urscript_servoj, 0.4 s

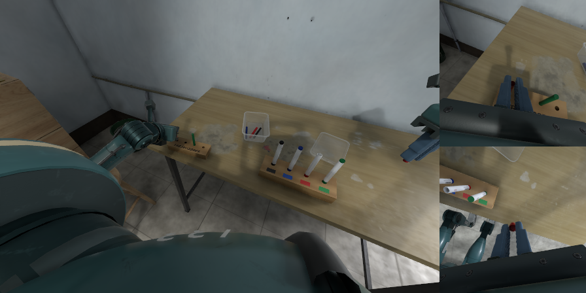R joints 109 44 -102 86 -77 92 -172, 513 -245 223, 0 0 -100, 56 -83 0, 12. L joints -16 47 12 126 20 -60 36, 459 417 89, 80 19 -57, 23 -97 -1, 8. Torso joints 287. Base. Camera 101 36 496, 62 31 -72, 45 -89 0
servoj([1.8962, 0.7617, -1.7741, 1.5070, -1.3373, 1.6136, -3.0092]) # right
rq_move(227) # right
servoj([-0.2749, 0.8178, 0.2007, 2.1946, 0.3455, -1.0436, 0.6331]) # left
rq_move(236) # left
set_torso([0.287])
set_base([0.000, 0.000, 0.0000])

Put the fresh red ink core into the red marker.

rq_move(255) # right
servoj([-0.2323, 0.8825, 0.2339, 2.2457, 0.4211, -1.1361, 0.6548]) # left
rq_move(255) # left
set_base([0.000, 0.000, 0.0001])
